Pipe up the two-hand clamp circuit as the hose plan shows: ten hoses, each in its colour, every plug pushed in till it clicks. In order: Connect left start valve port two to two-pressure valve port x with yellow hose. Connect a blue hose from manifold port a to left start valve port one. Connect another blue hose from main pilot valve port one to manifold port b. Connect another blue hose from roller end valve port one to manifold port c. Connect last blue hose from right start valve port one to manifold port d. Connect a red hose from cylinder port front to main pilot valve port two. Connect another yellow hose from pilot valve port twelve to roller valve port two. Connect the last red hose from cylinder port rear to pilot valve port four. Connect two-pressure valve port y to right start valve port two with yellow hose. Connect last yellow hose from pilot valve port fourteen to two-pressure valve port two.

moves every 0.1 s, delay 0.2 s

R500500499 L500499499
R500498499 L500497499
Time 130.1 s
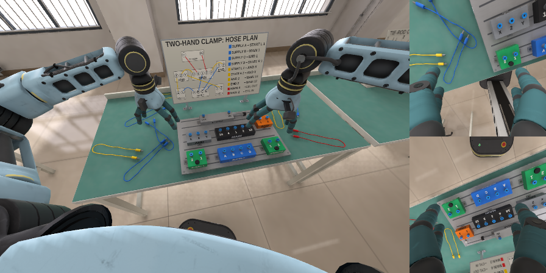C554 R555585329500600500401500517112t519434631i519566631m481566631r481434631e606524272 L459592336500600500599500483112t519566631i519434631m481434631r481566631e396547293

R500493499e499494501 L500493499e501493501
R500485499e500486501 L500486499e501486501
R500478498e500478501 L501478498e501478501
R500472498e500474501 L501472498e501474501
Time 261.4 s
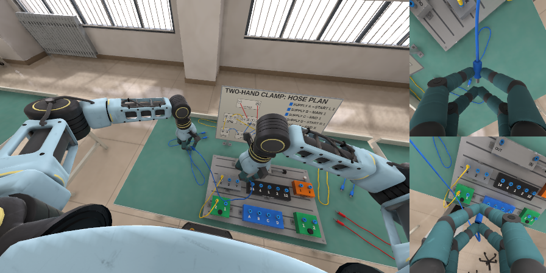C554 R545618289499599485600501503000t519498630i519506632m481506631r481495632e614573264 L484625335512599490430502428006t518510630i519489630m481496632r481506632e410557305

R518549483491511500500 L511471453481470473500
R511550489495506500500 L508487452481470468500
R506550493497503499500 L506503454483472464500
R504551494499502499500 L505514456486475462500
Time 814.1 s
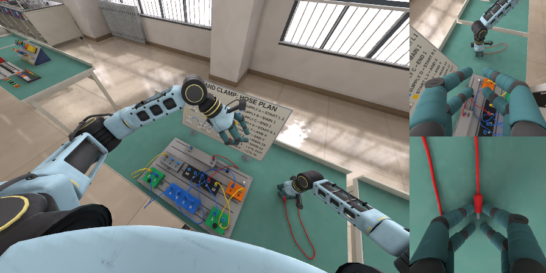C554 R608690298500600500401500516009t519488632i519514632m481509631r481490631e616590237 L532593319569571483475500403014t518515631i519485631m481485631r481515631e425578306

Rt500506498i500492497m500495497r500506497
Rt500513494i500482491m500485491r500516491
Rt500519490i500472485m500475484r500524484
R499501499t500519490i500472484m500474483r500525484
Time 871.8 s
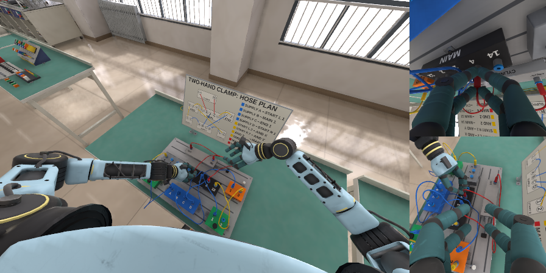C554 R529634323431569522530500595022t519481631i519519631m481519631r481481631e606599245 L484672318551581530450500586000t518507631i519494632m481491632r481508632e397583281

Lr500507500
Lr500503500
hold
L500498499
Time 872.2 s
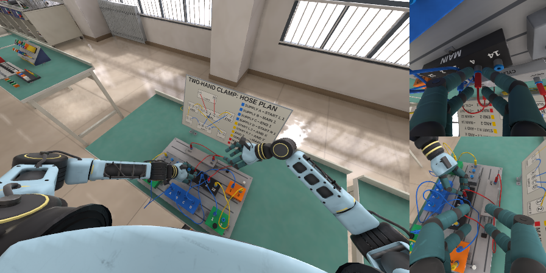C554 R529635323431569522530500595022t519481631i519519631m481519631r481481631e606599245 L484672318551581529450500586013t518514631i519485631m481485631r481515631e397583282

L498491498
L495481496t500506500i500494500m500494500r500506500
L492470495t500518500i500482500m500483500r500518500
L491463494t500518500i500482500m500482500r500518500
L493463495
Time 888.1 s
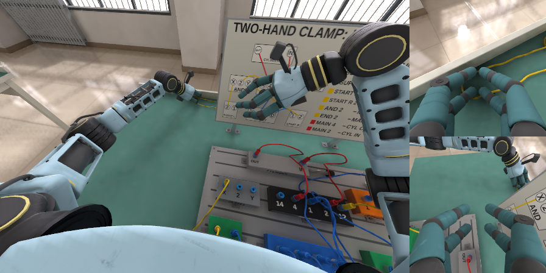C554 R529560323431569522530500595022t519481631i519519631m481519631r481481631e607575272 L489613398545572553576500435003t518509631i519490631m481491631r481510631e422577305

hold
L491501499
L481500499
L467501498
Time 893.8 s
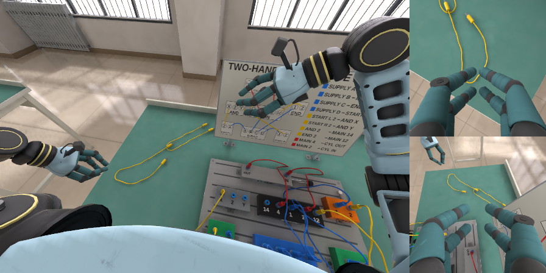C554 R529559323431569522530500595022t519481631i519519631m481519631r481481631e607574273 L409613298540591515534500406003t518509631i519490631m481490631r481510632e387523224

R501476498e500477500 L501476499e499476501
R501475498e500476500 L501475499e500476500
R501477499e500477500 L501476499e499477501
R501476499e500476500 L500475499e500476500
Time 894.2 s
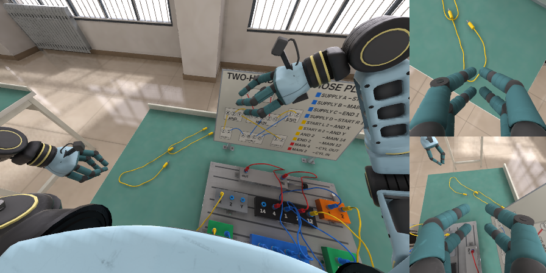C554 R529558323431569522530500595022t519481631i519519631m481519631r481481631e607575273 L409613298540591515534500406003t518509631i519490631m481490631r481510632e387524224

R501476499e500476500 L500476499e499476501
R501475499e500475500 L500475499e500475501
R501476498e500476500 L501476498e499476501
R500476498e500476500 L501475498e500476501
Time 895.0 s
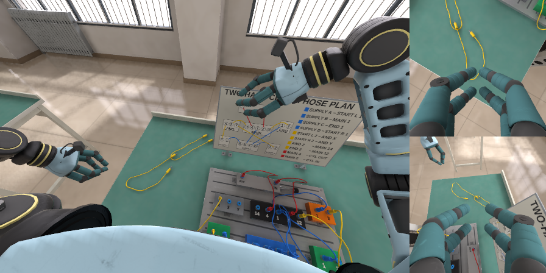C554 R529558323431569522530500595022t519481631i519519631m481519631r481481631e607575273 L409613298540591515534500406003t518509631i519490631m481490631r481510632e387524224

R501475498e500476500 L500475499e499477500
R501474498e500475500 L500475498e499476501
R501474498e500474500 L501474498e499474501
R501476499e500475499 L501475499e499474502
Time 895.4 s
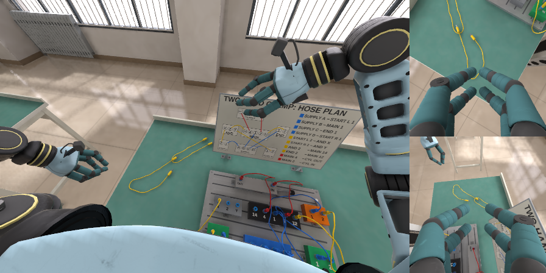C554 R529559323431569522530500595022t519481631i519519631m481519631r481481631e607574273 L409613298540591515534500406003t518509631i519490631m481490631r481510632e387523224

R501478499e500476498 L501477499e499475503
R501481499e501479498 L501481499e498478504
R501485498e501484499 L501485499e499483503
R501490498e500490500 L500490499e499490502
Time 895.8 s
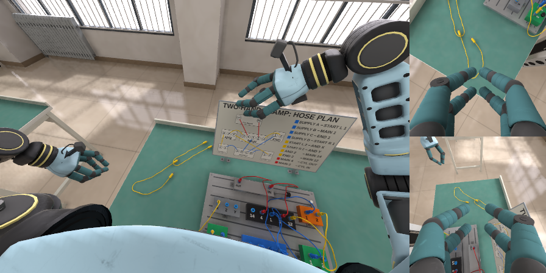C554 R529560323431569522530500595022t519481631i519519631m481519631r481481631e607576272 L409615298540591515534500406003t518509631i519490631m481490631r481510632e386524225

hold
hold
hold
hold
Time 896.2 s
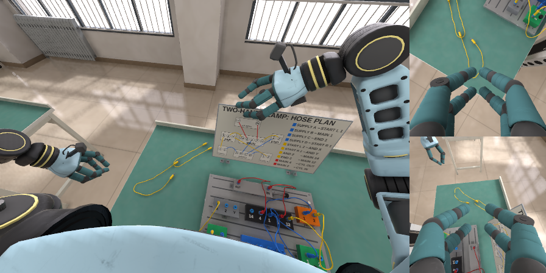C554 R529561323431569522530500595022t519481631i519519631m481519631r481481631e607575272 L409615298540591515534500406003t518509631i519490631m481490631r481510632e386523225

L502499499500501500500
L507502500501506499500
L514506502502515499500
L524510505503525499500e486523518
L533514509505536499500e483530529
L541516513508546499500e482539538
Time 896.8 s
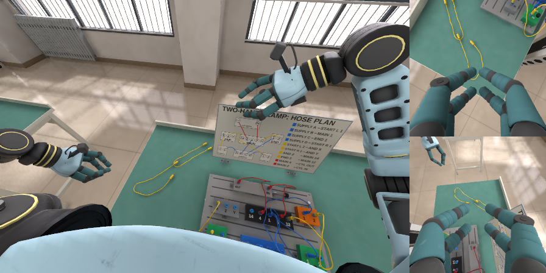C554 R529560323431569522530500595022t519481631i519519631m481519631r481481631e607575272 L412616298542590511523501403003t518509631i519490631m481490631r481510632e383527229

L547516516511554499500e485542549
L552514519514561500500e490545558
L554511522516566501500e497543567
L555507525518569503500
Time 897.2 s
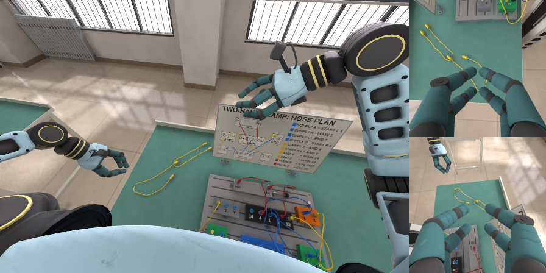C554 R529560323431569522530500595022t519481631i519519631m481519631r481481631e607575272 L427622303545589494465511407003t518509631i519490631m481490631r481510632e378542245

L555502528520569505500
L554497530521567507500e525526573
L552492530521563508500e531516568
L547487528520556509500e537508562
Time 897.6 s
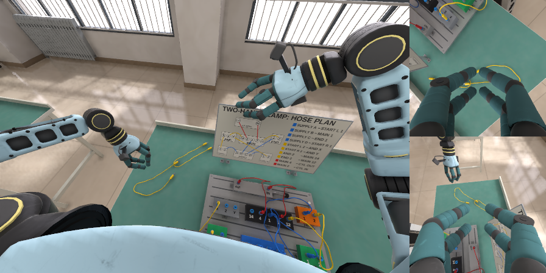C554 R529560323431569522530500595022t519481631i519519631m481519631r481481631e607575272 L446625313529594482407523470003t518509631i519490631m481490631r481510632e382555271

L542485524518548510500e536502552
L535485520515539509500e533500541
L527487515512530508500e526497530
L517491509508519505500
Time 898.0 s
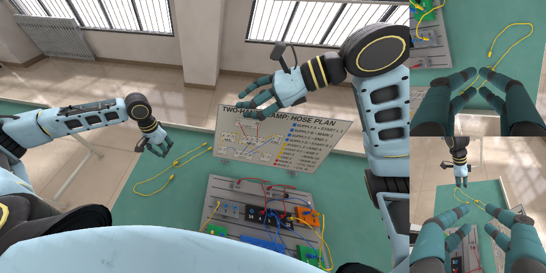C554 R529560323431569522530500595022t519481631i519519631m481519631r481481631e607575272 L463620324505600493411508546003t518509631i519490631m481490631r481510632e393556291

L508495503
L502498500502503501500
L500499499
hold
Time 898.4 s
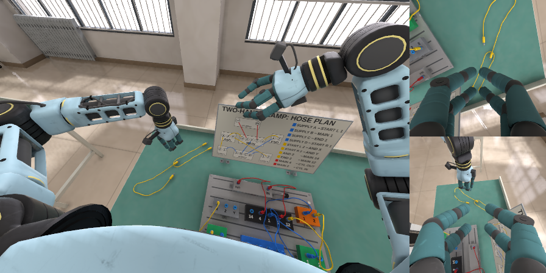C554 R529560323431569522530500595022t519481631i519519631m481519631r481481631e606575272 L467618327500600499420500560003t518509631i519490631m481490631r481510632e398556295

hold
R498506498500501500500t500503500i500497500m500496500r500502500 L499507499t500503500i500497500m500497501r500503500
R495514497500502500500t500503499i500496499m500495498r500504499 L497517498t500510500i500490500m500491501r500509500
R492526496500504499500t500508497i500487496m500486495r500513496 L494532497i500491500m500491500
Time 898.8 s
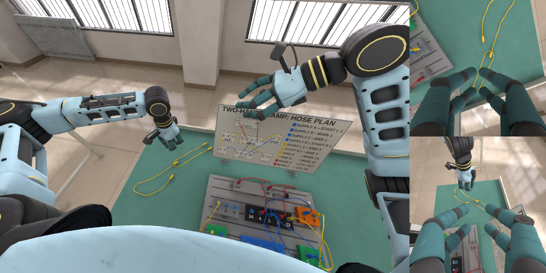C554 R528562322431569522530500595020t519482631i519518631m481517631r481482631e607575272 L467620327499600500421500561005t518511631i519489631m481489631r481511632e398556296

R489535495500506499500t500502499i500497499m500496498r500503499 L491544496500500499500
R488541494500507499500t500507498i500488496m500488496r500511496 L489557496
R487541494499507499500t500499501i500500501m500501501r500500501 L487565495
R490534495499506499500t500506498i500490496m500491496r500510496 L487571495
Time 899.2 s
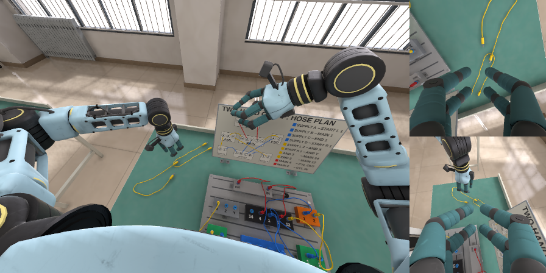C554 R525574321434570527537500593005t519488629i519509628m481508628r481491628e608581267 L464637327500600499420500561021t518519631i519481631m481482631r481519632e398561294

R493525496500504499500t500496502i500507503m500508503r500493503 L486572495e507523499
R496514497t500497502m500508503r500493503 L486572495e510523501
R499506498500501500500 L487570495e512524501
L488563495e513524500
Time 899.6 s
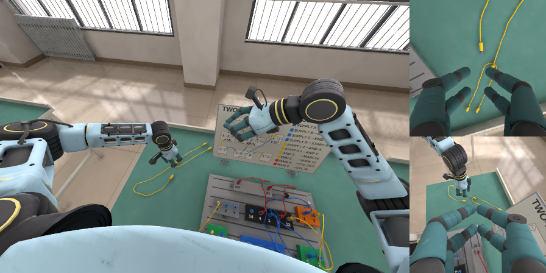C554 R522583321436571530542500591008t519487630i519510629m481511629r481489629e608585263 L460660326500600499421501561022t518519631i519481631m481481631r481519632e400569294

Rm500502501 L490554496
L493541497
L496529498501499500500
L498516498
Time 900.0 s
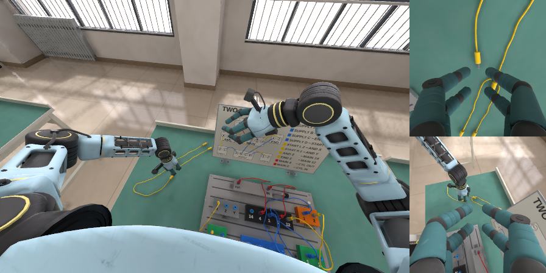C554 R522583321436571530542500591013t519485631i519514631m481515631r481485631e608585263 L456681325500600499421501561022t518519631i519481631m481481631r481519632e405578294

hold
hold
hold
hold
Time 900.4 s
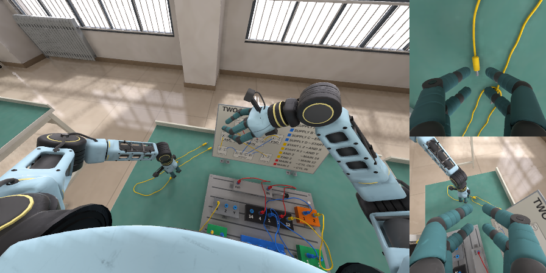C554 R522583321436571530542500591013t519485631i519515631m481515631r481485631e608585263 L455685324500600500420500560022t518519631i519481631m481481631r481519632e406580294

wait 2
L502508500500496500500
L503516501500492500500
L504520501500491500500
R500499499 L503518501500493500500
L502515501501496500500
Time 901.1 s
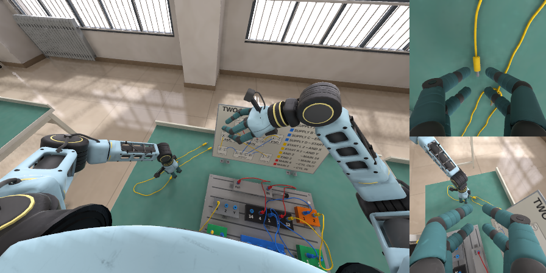C554 R522583321436571530542500591013t519485631i519515631m481515631r481485631e608585263 L456689325500600499416500554022t518519631i519481631m481481631r481519632e409583294

L501513499t500494500i500506500m500505500r500494500
L500508499
Lt500494500r500494500
Lt500494500i500506500m500505500r500494500
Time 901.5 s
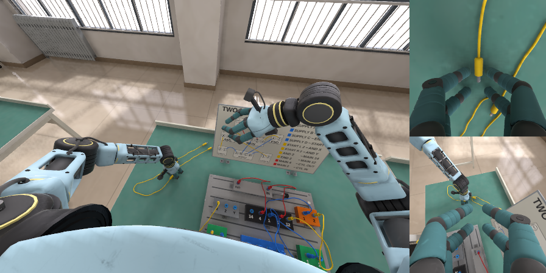C554 R522583321436571530542500591013t519485631i519515631m481515631r481485631e607585264 L456694326500600500414500551015t518516631i519484631m481484631r481516631e411585294

Lt500494500i500505500m500505500r500494500
Lt500499500i500505500m500505500r500494500
L500504499500500499500i500500499m500505500r500494499
Lm500505500r500494499
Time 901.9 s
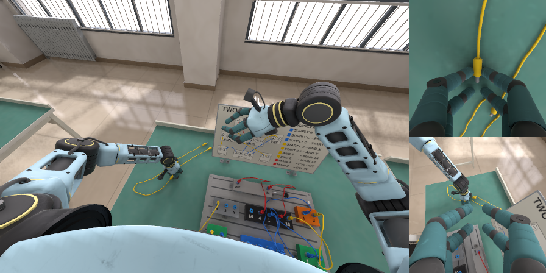C554 R522583321436570530542500591013t519485631i519515631m481515631r481485631e607585264 L456694326500600500414500551009t518512632i519487632m481489631r481510631e411585295

Lm500505500r500496500
Lt500496498i500506498m500504498r500496498
Lt500489496i500518493m500514493r500486493
Lt500483492i500527487m500523486r500477485
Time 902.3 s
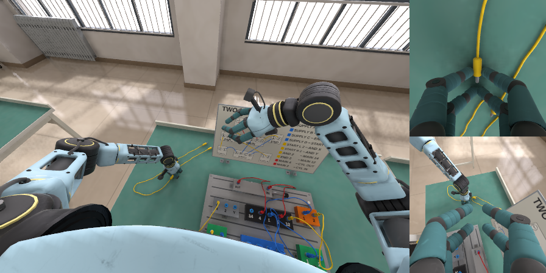C554 R522583321436571530542500591013t519485631i519515631m481515631r481485631e607585264 L457694326500600500414500551010t519512631i519486631m481492631r481506631e411586295

L499502499t500482491i500528485m500525484r500475483
L499494498
L499485499500499500500r500476484
L501472500499496500500
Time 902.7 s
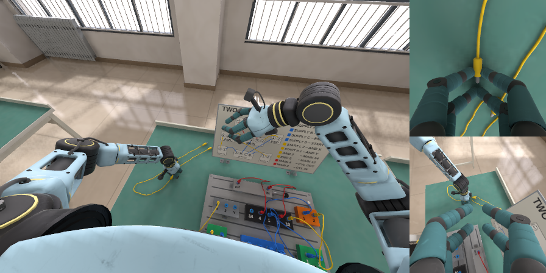C554 R522583321436571530542500591013t519485631i519515631m481515631r481485631e607585264 L456694325500600500414500551005t519510630i519489630m481494630r481504630e411585294

L502462501498490501500
L505456502496480502500e490481505
L507454505494469502500e493482506
L508458507493461502500e497487505
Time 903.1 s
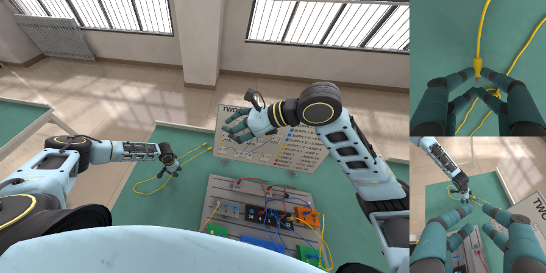C554 R522583321436571530542500591013t519485631i519515631m481515631r481485631e608585263 L457682326500600498409501540005t519511630i519489630m481494630r481504630e406580294

R499501499 L509463509493456501500e499490504
R494507501 L509468510494454500500
R486515503 L510471511494454499500
R475527507 L509473512493454498500
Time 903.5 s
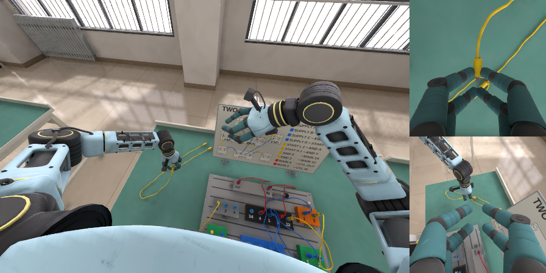C554 R522583321436571530542500591013t519485631i519515631m481515631r481485631e607586263 L460669329501600491400501497005t519511630i519489630m481494630r481504630e405575295

R465538510 L508473514491455496500
R456548514 L506473516488457492500
R450555516 L505473518486459488500
R447559516 L503476517486465485500
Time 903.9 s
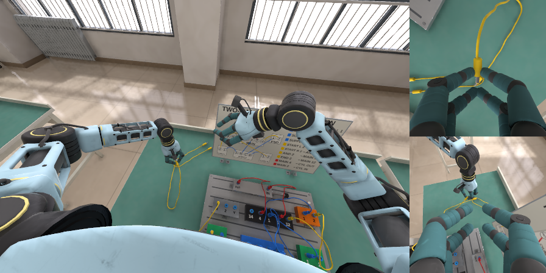C554 R512594324436571529542501591013t519485631i519515631m481515631r481485631e599591266 L463659333511598485418501443005t519511630i519489630m481494630r481504630e404574295

R446559516 L502480515487471484500
R450555514 L501485511490478485500
R456549512 L501489508494485488500e496499497
R467537509 L501493504497492493500
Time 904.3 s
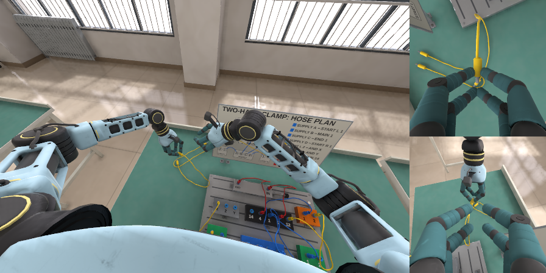C554 R491618331436571528541501591013t519485631i519515631m481515631r481485631e585598269 L465650340539590478452500412005t519511630i519489630m481494630r481504630e402574293

R477527506
R489514503
R496506501
hold
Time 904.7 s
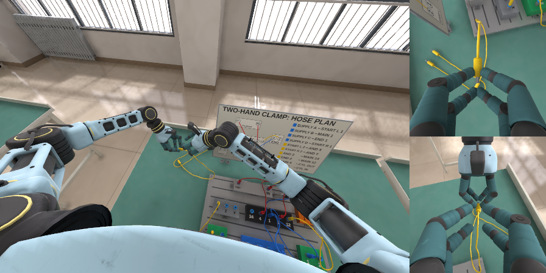C554 R482628334436571529541501591013t519485631i519515631m481515631r481485631e576601270 L465649341546586479458500409005t519511630i519489630m481494630r481504630e401573293

hold
hold
hold
hold
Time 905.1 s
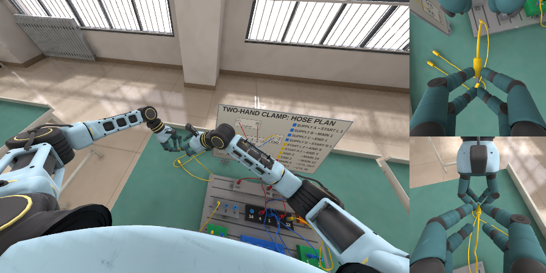C554 R481629334436571529542500591013t519485631i519515631m481515631r481485631e575601270 L465649341546586479458500409005t519511630i519489630m481494630r481504630e401573293

R502499499 L501499498
hold
hold
hold
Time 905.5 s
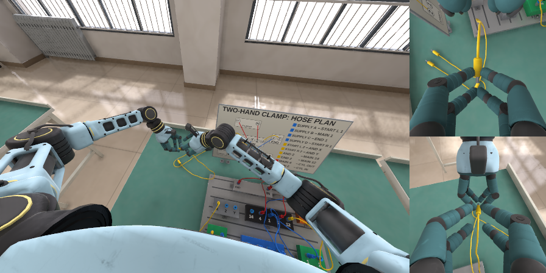C554 R481629334436571530542500591013t519485631i519515631m481515631r481485631e576601270 L465649341546586479458500409005t519511630i519489630m481494630r481504630e401573292

hold
hold
hold
hold
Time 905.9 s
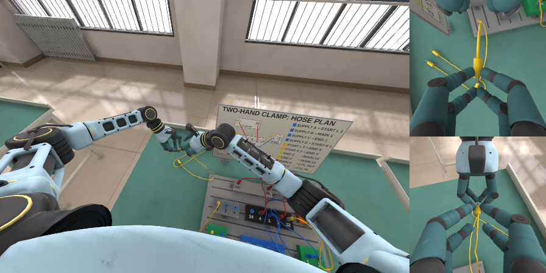C554 R481629334436571530542500591013t519485631i519515631m481515631r481485631e576601270 L465649341546586479458500409005t519511630i519489630m481494630r481504630e401573292

R497504500
R494510501
R490517503
R487520504501501500500
R488519503
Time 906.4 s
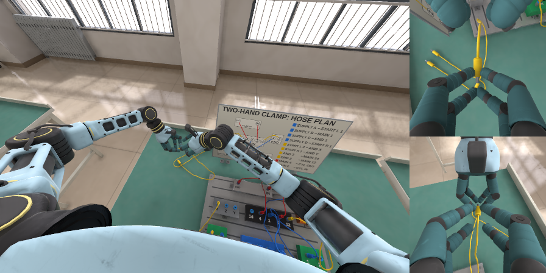C554 R478633335436571529542500591013t519485631i519515631m481515631r481485631e573602270 L465649341546586479458500409005t519511630i519489630m481494630r481504630e401573293

R490515502
R493512501 L501499498
R495509501
R497506500
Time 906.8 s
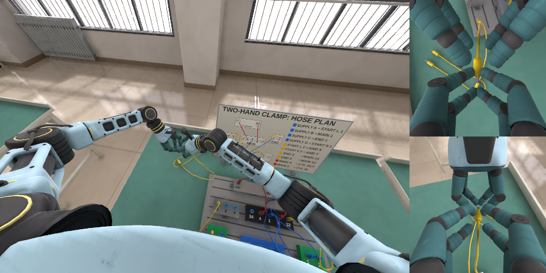C554 R474639337436570530543500591013t519485631i519515631m481515631r481485631e569602270 L465649341546586479458500409005t519511630i519489630m481494630r481504630e401573292

hold
hold
R501499499t500505500i500496500m500495500r500505500
hold
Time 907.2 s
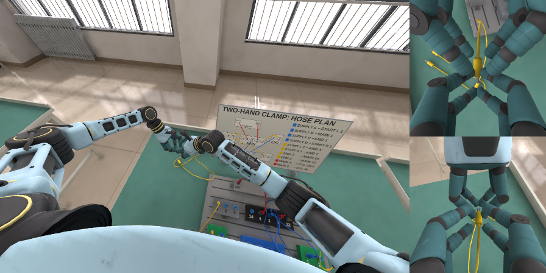C554 R474640337436570531543500590013t519485631i519515631m481515631r481485631e567603270 L465649341546586479458500409005t519511630i519489630m481494630r481504630e401573292

Rt500505500i500496500m500495500r500505500
Rt500505500i500495500m500495500r500505500
Rt500505500m500495500r500505500
Rt500505500i500495500m500495500r500505500
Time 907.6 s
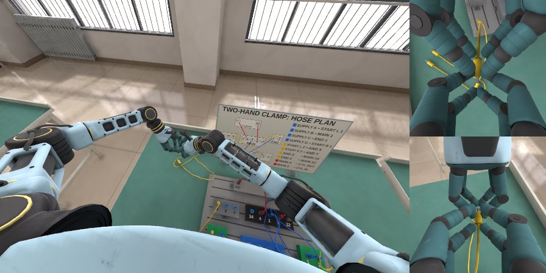C554 R474640337436570531543500590003t519491631i519510631m481510631r481490631e567603270 L465649341546586479458500409005t519511630i519489630m481494630r481504630e401573292

Rt500505500i500495500m500494500r500505500
Rt500505500i500495500m500493499r500507499
Rt500506500i500494500m500497499r500508499
Rt500505499i500493499r500504498
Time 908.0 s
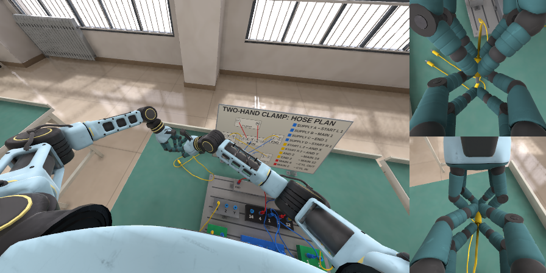C554 R474640337436570531543500590000t519495632i519508632m481509633r481491633e567603270 L465649341546586479458500409005t518511630i519489630m481494630r481504630e401573292

Rt500507497i500490496m500489496r500511496
Rt500518490i500474485m500471485r500527485
Rt500528480i500459468m500457468r500541468
Rt500535472i500452453m500450453r500548453
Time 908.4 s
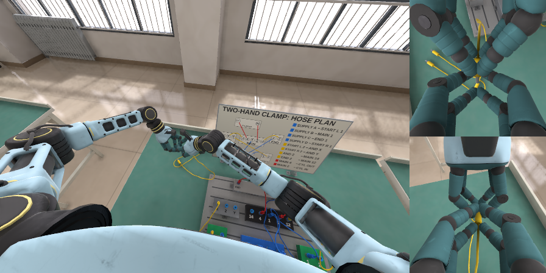C554 R474640337436570531543500590000t519497632i519507633m481509633r481492633e567602270 L465649341546586479458500409005t518511630i519489630m481494630r481504630e401573292

Rt500534472i500453453
Rt500533473m500452453r500548453
Rt500530477i500455459m500456460r500544460
Rt500527480i500458465m500459466r500540466
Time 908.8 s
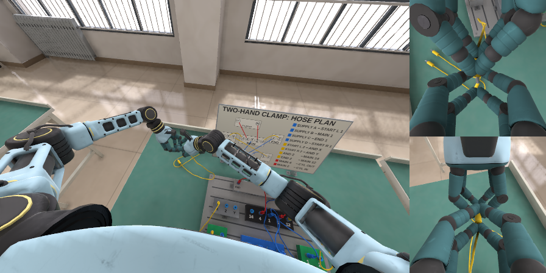C554 R474640337436571531543499590000t518499631i519507633m481505632r481495632e567602270 L465649341546586479458500409005t518511630i519489630m481494630r481504630e401573292

Rt500524483i500461470m500462471r500537471
Rt500520487i500466476m500468477r500532477
Rt500505495i500484489m500485490r500514490
Rt500491499i500503497m500504498r500496498
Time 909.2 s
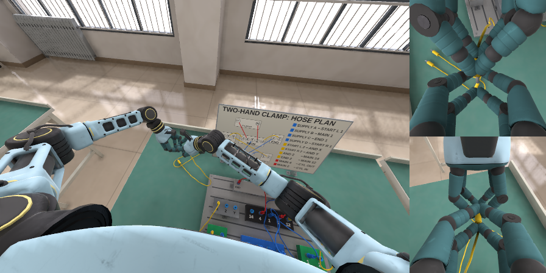C554 R474640337436570531543499590000t518498631i519507633m481506632r481494632e568603270 L465649341546586479458500409005t518511630i519489630m481494630r481504630e401573292

Rt500488500i500508499m500509499r500491499
Rm500511500r500490500
Rm500510500
Ri500503500m500505500r500497500
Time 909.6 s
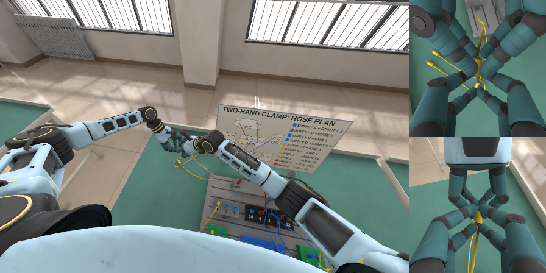C554 R474640337436570531543500590009t518487631i519512631m481512631r481488631e567603270 L465649341546586479458500409005t519511630i519489630m481494630r481504630e401573292

Rm500501500
Rm500498500r500501500
hold
hold
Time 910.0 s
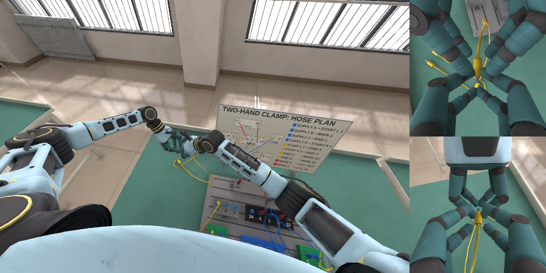C554 R474640337436570531543500590014t518485631i519515631m481517631r481484631e567603270 L465649341546586479458500409005t519511630i519489630m481494630r481504630e401573292

hold
hold
hold
hold
